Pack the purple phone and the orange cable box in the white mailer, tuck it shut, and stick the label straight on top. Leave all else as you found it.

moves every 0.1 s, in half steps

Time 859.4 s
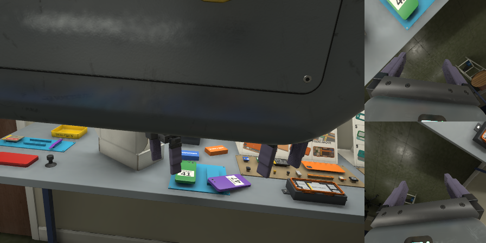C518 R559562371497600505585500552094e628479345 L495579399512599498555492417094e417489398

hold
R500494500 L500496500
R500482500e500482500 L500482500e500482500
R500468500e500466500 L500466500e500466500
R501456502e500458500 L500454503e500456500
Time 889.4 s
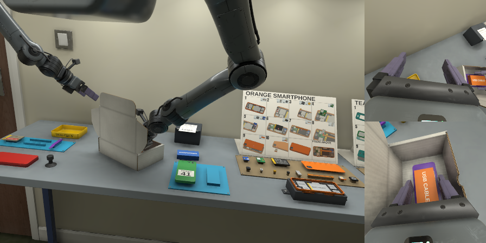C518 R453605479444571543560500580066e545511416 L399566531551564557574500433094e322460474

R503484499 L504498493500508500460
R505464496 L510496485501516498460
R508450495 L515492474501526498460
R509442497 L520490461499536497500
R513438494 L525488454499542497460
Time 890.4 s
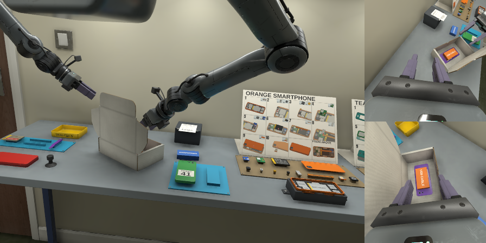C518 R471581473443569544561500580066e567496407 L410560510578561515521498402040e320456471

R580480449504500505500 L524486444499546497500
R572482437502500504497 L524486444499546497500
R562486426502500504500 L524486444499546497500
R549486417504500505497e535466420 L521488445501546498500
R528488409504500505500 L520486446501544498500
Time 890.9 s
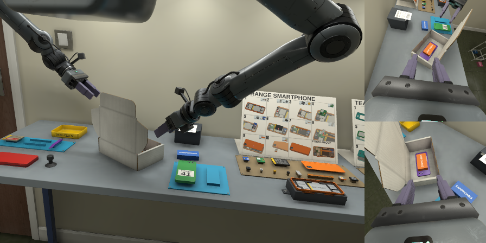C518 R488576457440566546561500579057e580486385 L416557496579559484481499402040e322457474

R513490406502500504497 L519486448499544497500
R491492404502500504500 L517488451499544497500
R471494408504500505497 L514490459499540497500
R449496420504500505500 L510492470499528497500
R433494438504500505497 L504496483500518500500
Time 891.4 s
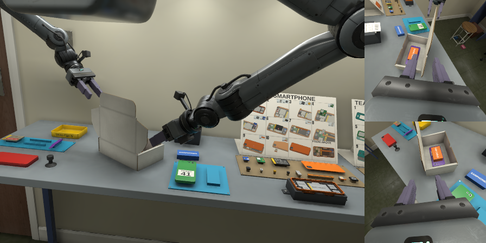C518 R485574430437561548561499579051e581485367 L421553483568557454443500418040e327461480

R421496468504500505500 L500498493500510500500
R422498500502500504497e476550534
R442498520502500504500
R468498524
R489500514
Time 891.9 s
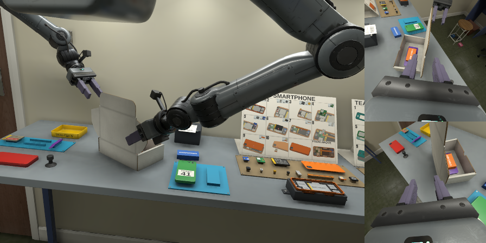C518 R468573429435558550561499579045e576495373 L420553482565557451439500420040e328461481

hold
hold
hold
hold
R502500504 L510508492
R504500505 L521518482
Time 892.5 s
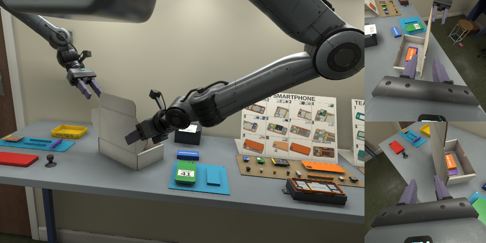C518 R468573430435558550561500579045e576496374 L421554481565557451440500420040e328462482

R507500507 L530526476
R507500507 L533528474e520516520
R506500509 L533530474
R507500507 L531528477500500500485
R506500506 L526524479
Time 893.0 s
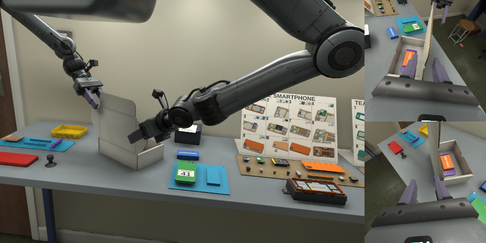C518 R469573432435558550561500579045e576495374 L430562474565557450439500420040e334467487

R504500505 L520516484
R502500504 L510510492
hold
hold
L500500500502500501475
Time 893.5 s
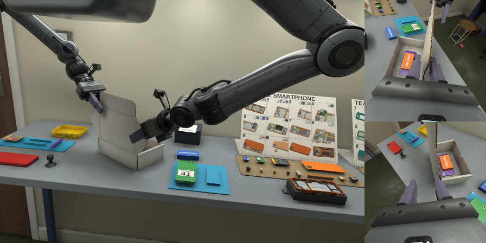C518 R470573432435558550561500579045e577494374 L433564472565557450439500420025e336469488

hold
L500498500
hold
R501500503
R506500516
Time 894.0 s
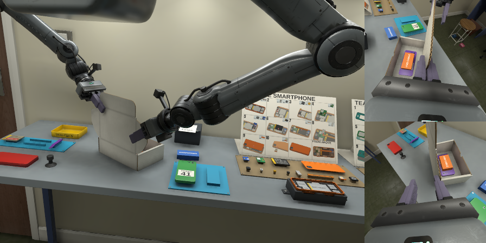C518 R470573433435558550561500579045e577494374 L433564472565558451439500420007e336469488

R513500532
R509500546
R498498556502498501500
R481498555
R465498551
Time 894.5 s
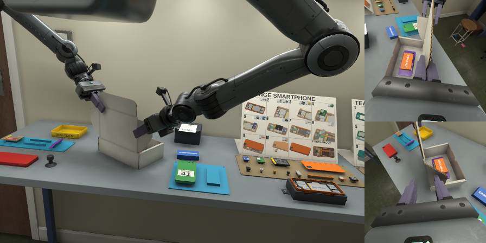C518 R470573445435558550561499580045e576495381 L432564473566558452440501420007e335469487

R454494542
R454486535e480518546
R464468522e489504536
R475452513e501492520
R481450507e504488512
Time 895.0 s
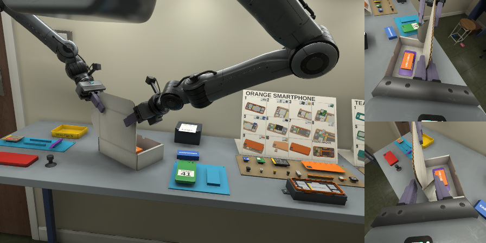C518 R461565452435557550560499580045e572497391 L433564472565558451439500420007e335469488

R486462500500500500500e503492509
R490478501e501496506
R497494501
hold
R500500500500500500460 L500500500500500500538
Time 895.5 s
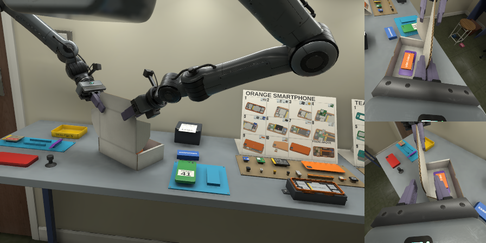C518 R459561452435557550561499580045e573496392 L433564472565558451439500420007e336469488

R500500500500500500460
R500500500500500500460
hold
R500500500500500500462
hold
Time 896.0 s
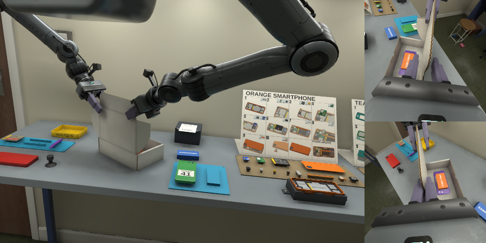C518 R459561452435557550561499580009e573496392 L433564472565558451439500420035e336469488

hold
hold
L498500503499500497500
L490494508496500495500
L477486514492500490500
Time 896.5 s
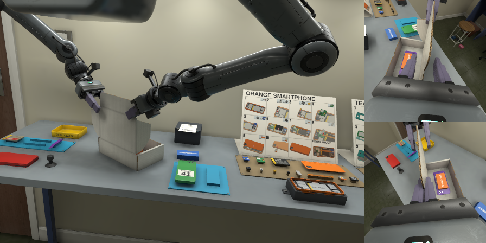C518 R459561452435557550561499580006e573496392 L431563473567555449439500420045e335469487

L463478524489500484500
L454472527485500479500
L451476516480500475500
L451486502479500474500
L451498483480500475500
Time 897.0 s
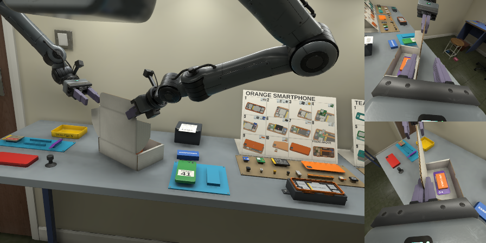C518 R459561452435557550561499580006e573496392 L418557477576530443440501420045e332467484

L455510474481500474500
L470530488481500474500
L484548506480500475500
L491548513484500480500
L497538512488500485500
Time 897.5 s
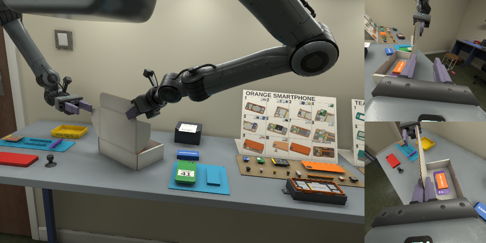C518 R459561452435557550561499580006e573496392 L412567476580503440440500420045e339481486

L511520519494500491500
L530506524
L544500521
L551498509e517506511
L553498491e513506509
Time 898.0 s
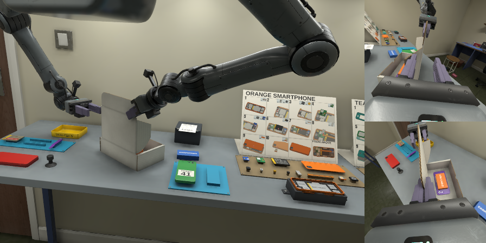C518 R460561452436557551561499579006e573496392 L420569481580500440440501420045e345488488

L552498479e511506505
L543500473
L533500474
L521500482
hold
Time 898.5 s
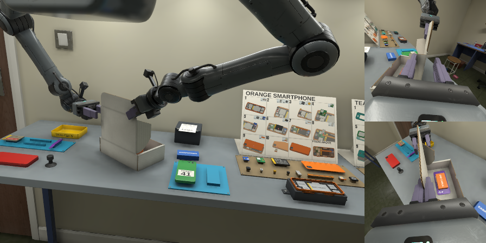C518 R460561452435557550561499579006e573496392 L429569476580500440440501420045e347489488

hold
L501498498500500500465
hold
hold
hold
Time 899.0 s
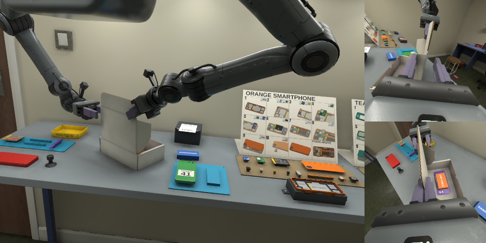C518 R460561452435557550561499579006e573496392 L429569476580500440440501420044e347489488

hold
hold
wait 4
R499500502500500500516
hold
hold
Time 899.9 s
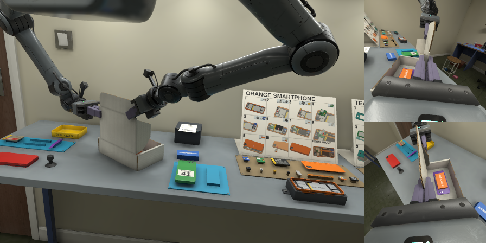C518 R459561452435557550561499580006e573496392 L429569476580500440440500420010e347489488

hold
hold
hold
hold
hold
R508494495
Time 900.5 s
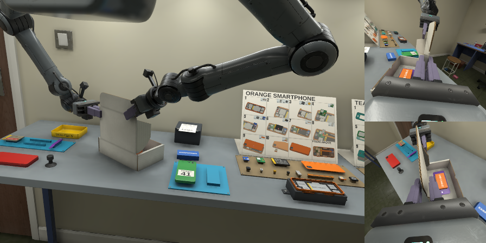C518 R459561452435557550561499580022e573496392 L429569476580500440440500420010e347489488

R519484486
R532478476
R545474467498504499500
R549490468497514498478
R547522478497526498500
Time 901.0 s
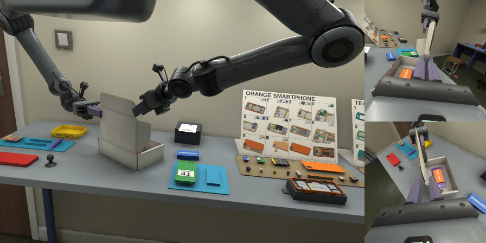C518 R469556446438559552564500576022e579490381 L430569476580500440440501420010e347489488

R536548492495530497500
R526560505496526495500
R515558514498516496500
R503552521
R497536527500502500500 L502500501499502502500
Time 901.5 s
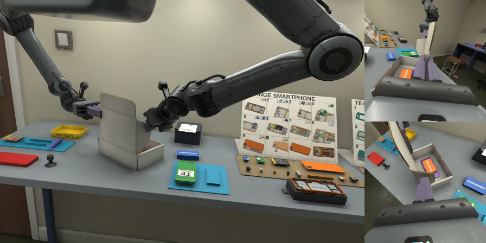C518 R475571447450562561577500563000e575497378 L429569476580500440440501420010e347489488

R497516527e493510526 L504500505495502504500
R500508529 L508500510490500508500
R501508539 L512502515482500512500
R501510539 L518504521478500516500
R509514537 L520508525473500520497
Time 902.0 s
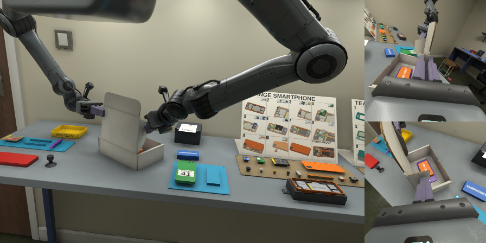C518 R475575456450562561578500563000e573499385 L432569479580500440440485421010e350491489

R511518531 L521510526472498522500
R513522525 L520514525470496524509
R512524522 L521516523472494525500
R513524520 L521518523474494526500
R510518514 L515516517480494520500
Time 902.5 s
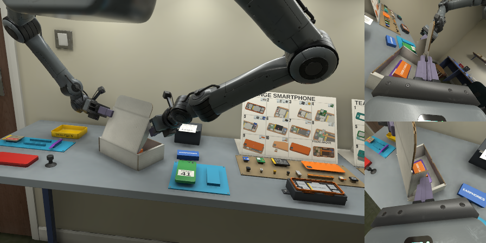C518 R478581463450561561578500563000e571500388 L437573486581502442450451429009e354495489

hold
R500502500
hold
R500500500 L500500500500500500500
hold
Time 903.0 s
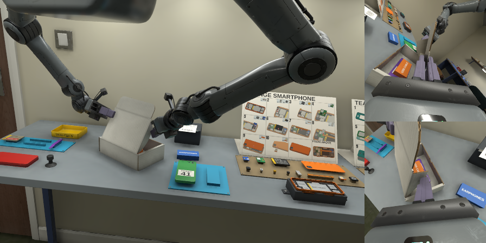C518 R479582464450562561578500563000e571500389 L438573487582502443453446430010e355496489

hold
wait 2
L500502500
R499502502 L502504501498498503500
R503512507 L509512508489496514500
R507524512 L514520516478494524500
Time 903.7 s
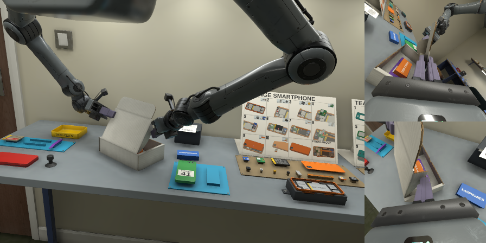C518 R480583465451562561578500563000e571501389 L439574488583504444456442431010e355496489

R510528511 L515524517475494527500
R506528509 L515524514477494525500
R506524506 L511524512480494523500
R505520503 L509520508484496518500
R503514502 L507514504490498512500
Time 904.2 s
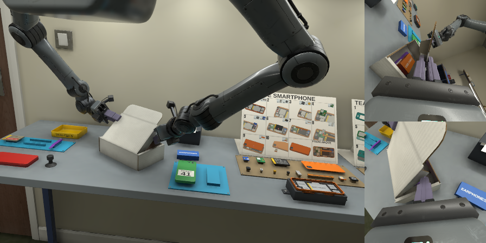C518 R482590467450562561578500563000e568503391 L442580493584511447474421444010e359499489

R504508500 L503510502495498508500
R515498491
R527484484 L501504498499500502500
R522456488497502498500
R508428498493504496500
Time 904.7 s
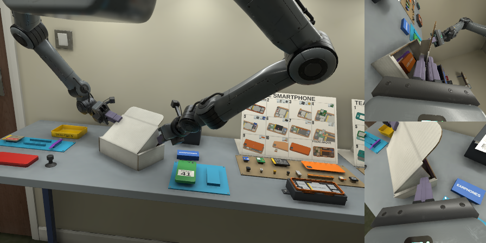C518 R486586465451563561578500562000e572499388 L443581493584512447478419446010e360500489

R495414508494504494500
R483416520494504494500
R458442540e494490553
R434468562
R421484571
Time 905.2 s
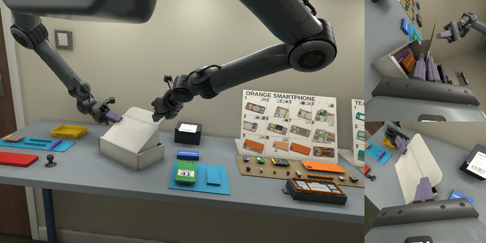C518 R477568474455567560580500560000e572495397 L443581493584512447478419446010e360500489

R418490571
R420492572
R421494571
R425494566
R431492560
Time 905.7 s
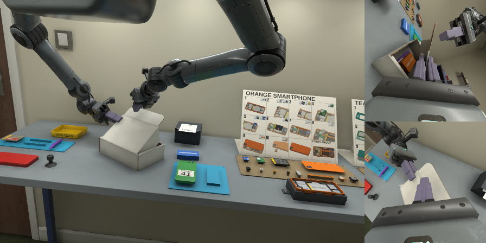C518 R455566494455567560580500560000e554502419 L443581493584512447478419446010e360500489

R449494546
R469496530
R485500512498500499500
hold
hold
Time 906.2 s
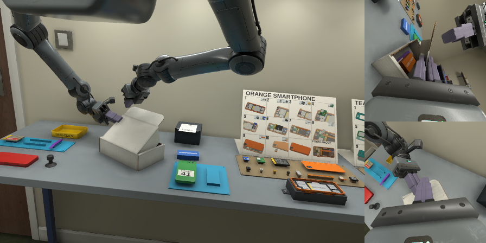C518 R447565501455567559580500560000e546502426 L443581493584512447478419446010e360500489

hold
R509508508
R518518516500502500500
R520526520497500501500
R518534521493494500500 L498502499499500502500
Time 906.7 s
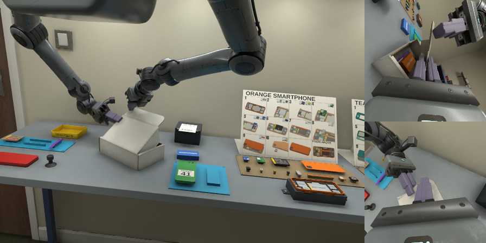C518 R450570504455568558579501561000e546502426 L443581493584512447478419446009e360500489

R516536520487492499500
R514536516482490498500 L500500500
R511538509481488497500 L500500500499500502500
R509538504482488495500
R507540500482488495500 L497496501
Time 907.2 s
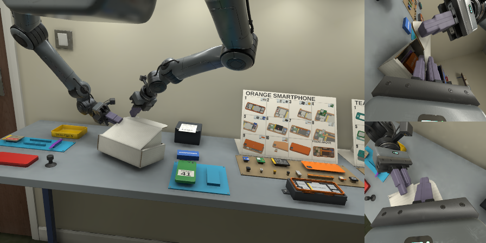C518 R451578507449576541572511569000e541500431 L443582493584514448480418447011e360500489

R505544496479488496500
R504544491479488496500 L499494502498502499500
R501544487480488494500
R492542478480486494500 L501492506
R486536474482486495500 L501494506501500498500
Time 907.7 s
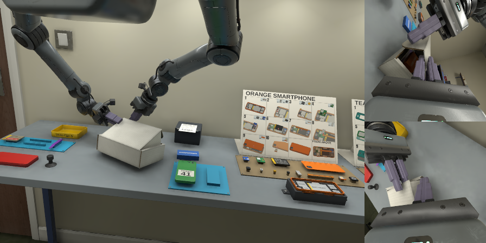C518 R450587505447583520564523574000e532498438 L443583493584514447481416449011e360500489

R486532470488490497500
R486526470492496497500
R487514472
R487502480498498499500
R491498487
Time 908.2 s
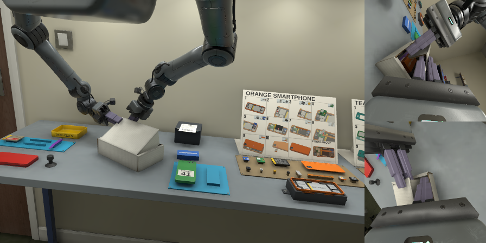C518 R448590500448584515562525574000e528499439 L443582493584513447481416449009e360500489

L502500504
hold
hold
R495504497 L503506507497498505500
R497508498 L505512508494498510500
R498506499 L506516509490496512500
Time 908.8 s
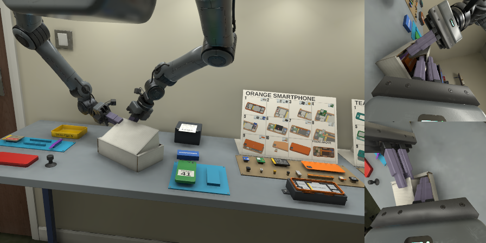C518 R448591500448584515562525574000e528499439 L443583493583514446483414451009e362500490

R498502499 L505520510490496512500
R496498500 L503522509490498512500
R496494500 L503520509490498512500
R496492502 L503516507494498510500
R498490503 L503514507496498507500
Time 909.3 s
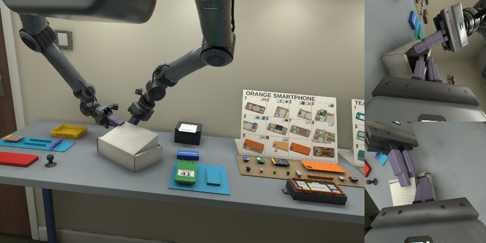C518 R449592501448584514562525575000e527499439 L444587495582516445492408461011e367502491

R506480509 L502512504
R513466509 L501508503501498503500
R517448496502502501500
R520442480509504501500
R516466468518510502500 L500504500
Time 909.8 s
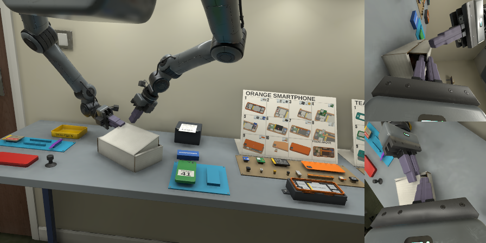C518 R452581500448584518563523574000e537496437 L444588495582516445494407463010e368503491

R509492460527516503500
R503504454530518505500
R504504457533518504500
R505506458533518504500
R506508461528518504500
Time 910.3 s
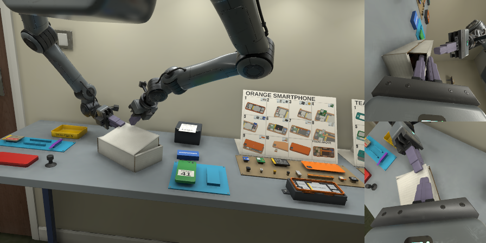C518 R454581490450574545573507568000e551505418 L444588495582517445494407463010e368503491

R508518477519512503500
R508524495509506501500 L500504500502500501508
R505518503504502500500
hold
hold
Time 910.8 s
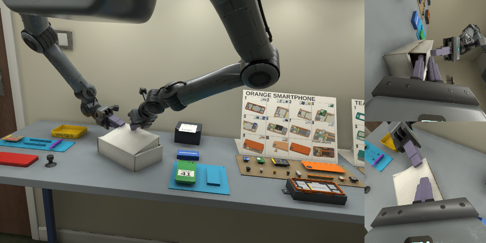C518 R456584486453566558578500563000e552509412 L444588495582517445494408462018e368503491

L498500499
L488498507
L476498515
L466496523
L462492526
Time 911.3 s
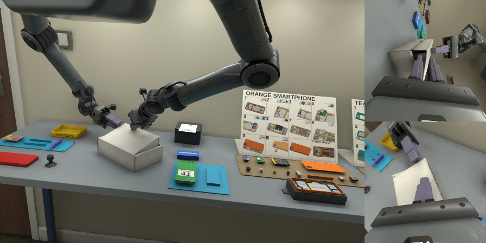C518 R456584486453566558578500563000e552509412 L440588498582517445494408462018e368502491

R501508503 L464492522
R504514505 L474492514
R505520508 L483492504507502500500
R505526508 L492490495517504499500
R503526507 L493486486529506500500
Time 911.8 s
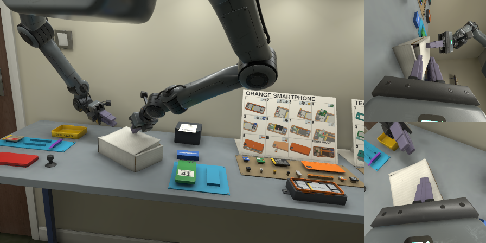C518 R456589487453567558578500563000e550510412 L433585501581521445493410456018e363498493

R503526502 L488480478539508502482
R503522502 L484474473545508500500
R501518503 L485470471545508500500
R500512500 L485470471545510500500
R501508498 L484470473546510499500
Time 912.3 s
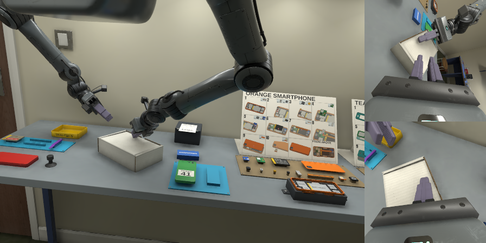C518 R457593488453566558578500563000e548512412 L430578494577543453489436424010e345482491

R501510498 L483470470546510499500
R500506496 L485470471545510500500
R500492496 L486470474545510500500
R502474497497502501500 L486470474545508500500
R503456502500512512500 L487470475543508499500
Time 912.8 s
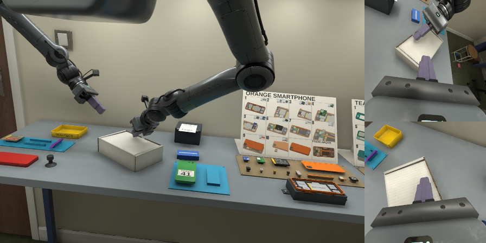C518 R457591488453567558578501563000e550511412 L425570487573561470481475405000e330468483

R510452506499524523500 L488474478540508500500
R523464505497530531500 L491482485531506501500
R534474510499534535530 L495490492519504500500
R542484513499536535500 L499496497510502499500
R544490509499534535500
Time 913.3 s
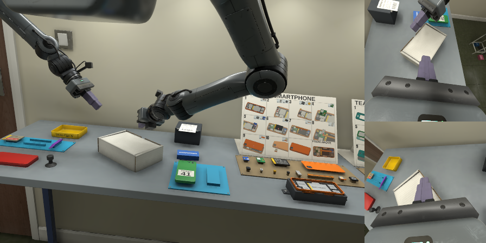C518 R465582490454554570589526538000e554513401 L423565483572567483476500403000e325462477

R546496510499534535500 L500500500
R547500511499536535500
R547502511499536535500
R548504510499534535500
R548504510499534535500
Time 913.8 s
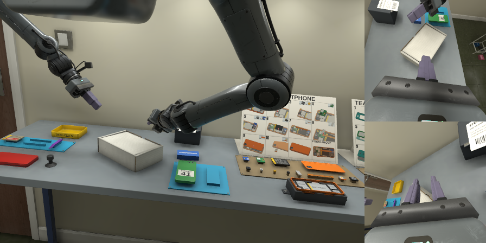C518 R478582493464541584582556508030e553518389 L423565483572567482476500403000e325462477

R548504510499536535500
R548506510499536535500
R548508510499534535500
R550508508499534535500
R550508508497536534500
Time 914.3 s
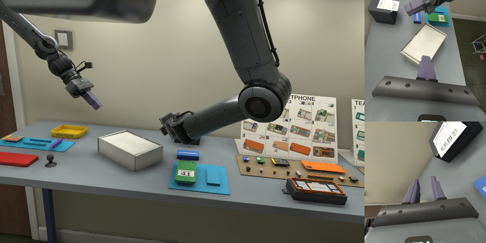C518 R492583496481533592557581483030e547523382 L423565483572567482476500403000e325462477

R550508508499536535500
R550510508500536533500
R548510507498534532500e477512492
R548510507497534534500e478510493
R543508507498534532500e477512492
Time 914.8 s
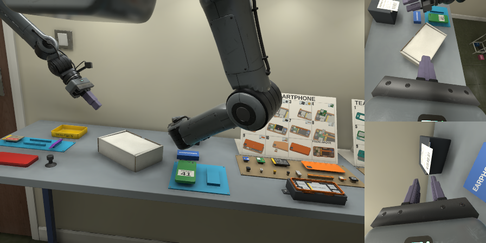C518 R504586497500532595523592469030e541527378 L423565483572567482476500403000e325462477

R536508504499530531500e475512494
R523508501499522523500
R516504501499514513500
hold
R502500501500502500500
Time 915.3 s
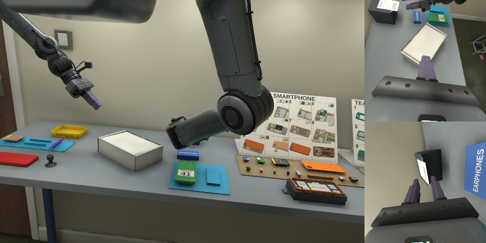C518 R511588498513534593495594466030e537529376 L423565483572567482476500403000e325462477

hold
R500500500500500500500
R499502502
R501508510
R501514520
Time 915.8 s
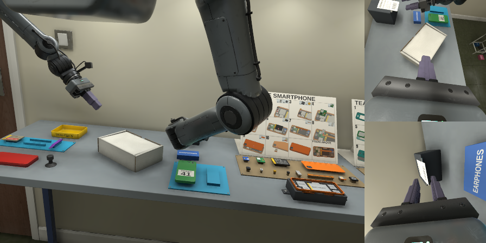C518 R512589499514534593495594466030e536529377 L423565483572567482476500403000e325462477

R505516529
R506518535
R506512535
R504506531
R503502528
